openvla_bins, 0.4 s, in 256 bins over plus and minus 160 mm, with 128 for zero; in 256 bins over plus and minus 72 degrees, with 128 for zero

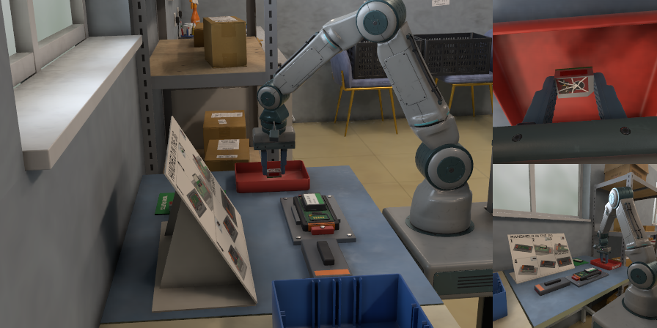R 76 16 1794, 2 89 46, -100 5 -5, 39. Base. Camera 1432, -3 -95 -31

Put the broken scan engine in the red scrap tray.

129 143 133 128 128 128 67 128 128 128
